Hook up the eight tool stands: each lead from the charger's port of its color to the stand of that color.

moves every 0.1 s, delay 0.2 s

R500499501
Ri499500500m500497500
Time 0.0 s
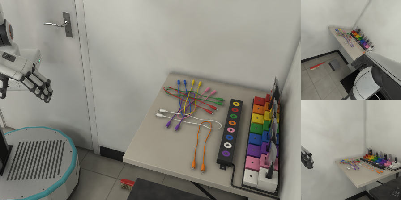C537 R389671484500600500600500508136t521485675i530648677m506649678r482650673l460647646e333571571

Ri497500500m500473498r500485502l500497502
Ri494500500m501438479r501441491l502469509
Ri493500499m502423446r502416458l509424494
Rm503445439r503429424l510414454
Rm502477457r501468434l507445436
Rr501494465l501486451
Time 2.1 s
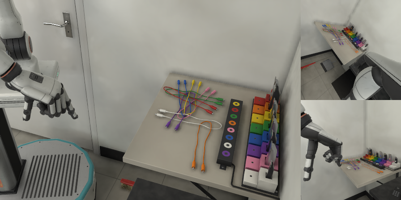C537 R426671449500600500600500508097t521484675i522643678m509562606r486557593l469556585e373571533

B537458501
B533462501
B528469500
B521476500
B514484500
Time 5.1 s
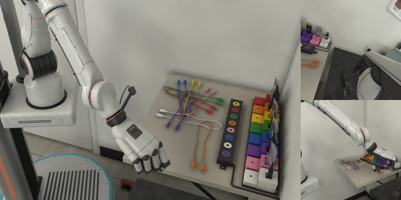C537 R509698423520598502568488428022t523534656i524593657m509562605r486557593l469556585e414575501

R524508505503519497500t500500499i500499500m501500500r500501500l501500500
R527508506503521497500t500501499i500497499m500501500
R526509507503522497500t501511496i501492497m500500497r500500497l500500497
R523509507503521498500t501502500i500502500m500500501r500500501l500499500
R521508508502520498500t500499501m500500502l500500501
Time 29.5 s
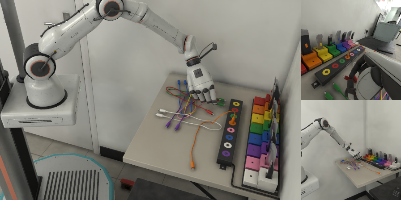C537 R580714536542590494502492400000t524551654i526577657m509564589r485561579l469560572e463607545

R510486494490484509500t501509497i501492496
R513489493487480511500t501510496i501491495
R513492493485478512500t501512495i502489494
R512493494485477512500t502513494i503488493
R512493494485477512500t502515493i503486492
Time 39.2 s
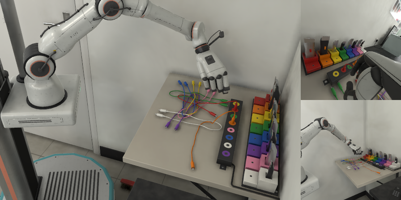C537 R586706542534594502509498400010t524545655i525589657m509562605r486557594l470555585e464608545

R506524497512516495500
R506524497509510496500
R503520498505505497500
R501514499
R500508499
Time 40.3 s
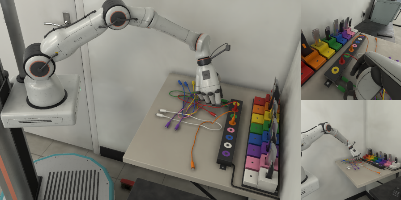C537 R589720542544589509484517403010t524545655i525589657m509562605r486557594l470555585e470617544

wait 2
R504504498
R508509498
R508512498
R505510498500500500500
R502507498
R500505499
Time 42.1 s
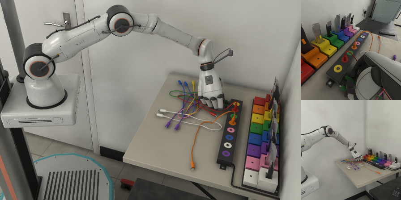C537 R592727541544589509484517403000t524551655i526581657m509562605r486557594l470555585e473624545

Rt500503498i500496498m500500499r500500498l500501499
Rt500504498i500496498m500500497r500501497l500501497
Rt501505498m500500496r500501496
Rt501505498i501496498m500500496r500501496l501500497
R500499499500500499500t501506498m500500495r500500496l501501496
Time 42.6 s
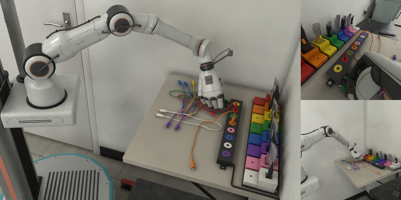C537 R592727541544589509484517403000t524551654i526578657m509562602r486558591l470556582e473624545

Ri501495498m500500495r500500496
Rt501507497i501494497m500500496r500501496l501501497
Rt501507497m500500496r500501496l500501497
Ri501493496m500500496r500501496l500501497
hold
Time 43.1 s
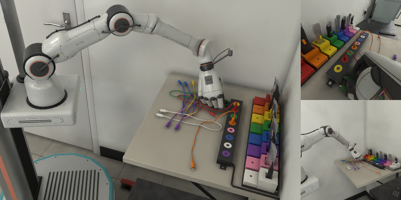C537 R592727541545589508484517403000t524552655i526578657m509562596r486558585l470558577e473623545

Rm500501496r499501497l500501497
hold
R499498499m500501497r499501497l500501498
R499495499
R499491499m500501499r500502498l500500499
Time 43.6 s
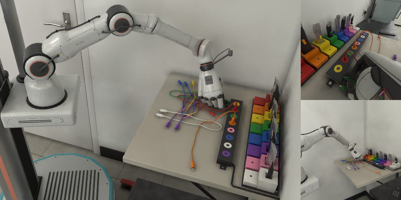C537 R592727541545589508484517403000t524552655i526578657m509563590r486559581l469559573e473623545

R499485499
R499480499
R499475499
R499473499499499501500t501508497
R500472499498497501500
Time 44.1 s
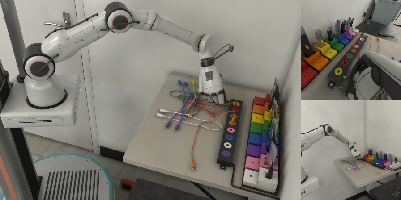C537 R592718541545589508484517403000t524552655i526578657m509564589r486561579l468559572e471619544

R501474498496494502500
R502478495491488505500
R503480492487482507500i502492496
R504484490485479508500t502510495i502491495
R505486488483478509500t502512495i502489494
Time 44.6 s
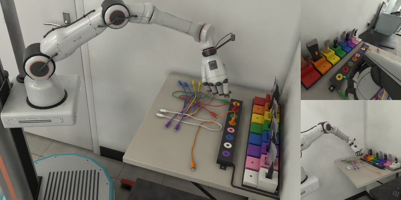C537 R593706539537593504501504400000t524552655i526578657m509564589r486561579l468559572e469615544

R504490486483478510500t502513494i502488493
R504492485484479510500t502514493i502486492
R503492484483479510500t502515493
R503493485483480511500
R503494485483480512500i503486492
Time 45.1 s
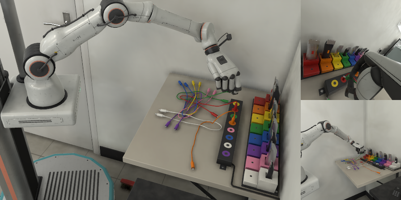C537 R595701530518597483547476415000t524552655i526578657m509564589r486561579l468559572e468613542

R503495484482480512500t502515492
R502496484482480512500
R502496485482481512500
R502497485482481513500
R501499486482482513500
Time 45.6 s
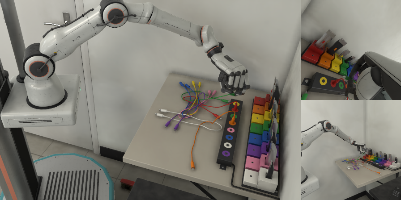C537 R596698521506589455580469449000t524552655i526578657m509564589r486561579l468559572e468613541

R501500486482482514500
R501502487482482514500
R501504488482483514500
R500508489483484513500
R500512492486487511500
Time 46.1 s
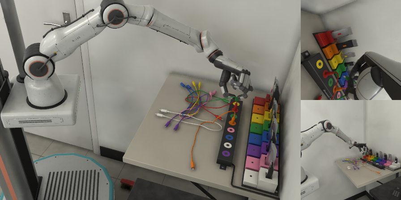C537 R597698513503571430597481484000t524552655i526578657m509564589r486561579l468559572e469613539

R499517494490491508500
R499520496495495504500
R500518498
R499515499
R499508500500500499500
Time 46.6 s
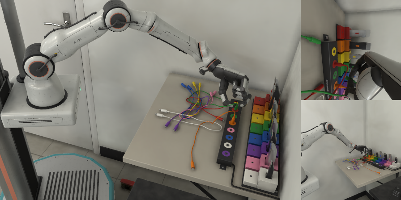C537 R598707510505560420600493501000t524553655i526578657m509564589r486561579l468559572e471618539

R499503500
hold
R499499499
hold
hold
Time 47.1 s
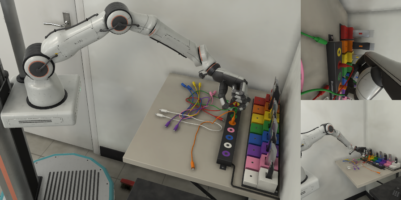C537 R598709510505560420600492501000t524553655i526578657m509564589r486561579l468559572e472619539

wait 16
R499503499
R498507498500499500500
R498508498
R499505499
R499503500
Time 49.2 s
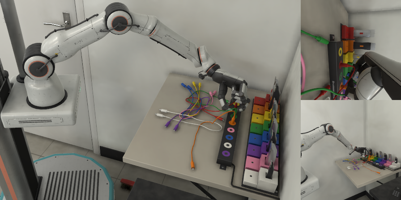C537 R597712510506560420600492502000t524553655i526578657m509564589r486561579l468559572e472620539

R499501501
hold
R499500501
R499501503
R500502505
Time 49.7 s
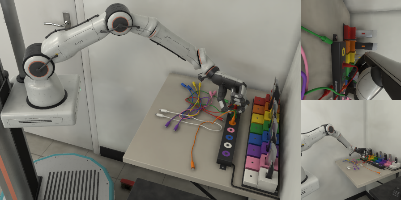C537 R597713510506560420600492502000t524553655i526578657m509564589r486561579l468559572e473620539

R500502506
R499502506
hold
R499501500t504515493i503484491
hold
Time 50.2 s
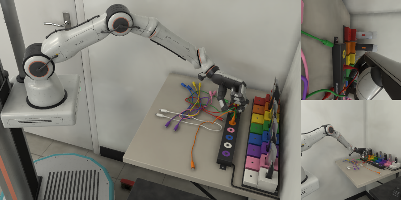C537 R598714512506559420600492502000t523553655i526579658m509564589r486561579l468559572e473621541

hold
hold
hold
hold
hold
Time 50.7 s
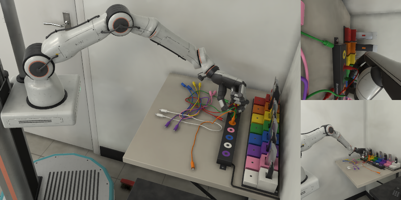C537 R598714512506560420600492502000t523553655i528579658m509564589r486561579l468559572e473622541

hold
hold
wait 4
R498501500499500500500
Rt504523487i503477485m500500501r500500501
R499502500499500500500t505529483i504472480
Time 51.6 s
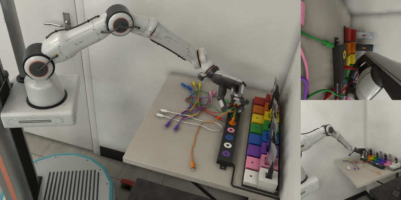C537 R598714512506559420600492502000t523553655i528579658m509564589r486561579l468559572e473622541

R499503500499500499500t506530482i505471479
R498503499499500498500m500500499r500500499
R498505499500500498500
R498508499500500497500
R498508499500500497500
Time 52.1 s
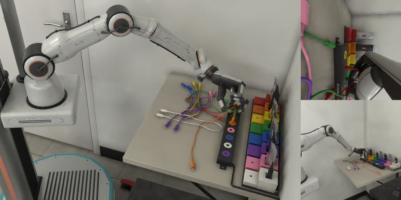C537 R598715512507558419599490502000t522553655i526579658m509564589r486561580l468559572e473622541

R498508499500500497500
R498508499
R498509499501500499500
R498509499502500500500
R498509498502500500500
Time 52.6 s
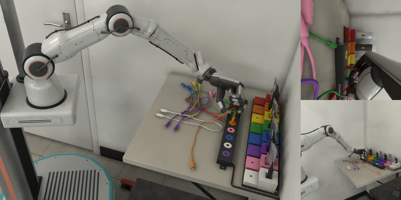C537 R598716513510557419599485502000t521553654i526579658m509564589r486561579l468559572e473622541

hold
hold
R498504499t508529483
R499501499500501500500t507521489i505479485m500499504r500499502l501499502
R499500499t504504496i501495494m500499508r500497509l501498507
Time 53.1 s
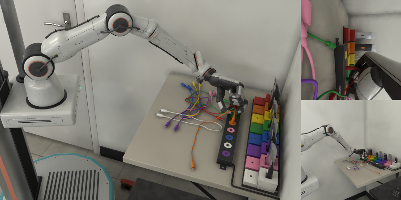C537 R598716513511559420599485502000t521554654i526579658m509564589r486561579l468559572e473622541

R499499499500499500500t503493500i499508498m500498508l501498508
R499496503t504491501i499510499m500499512r500498511l501498509
R499491507t503490502i499510500
R499484512500500499500t502492501i500504500m499500507r500500503l501499504
R499478514501500499500t500498500r500500502
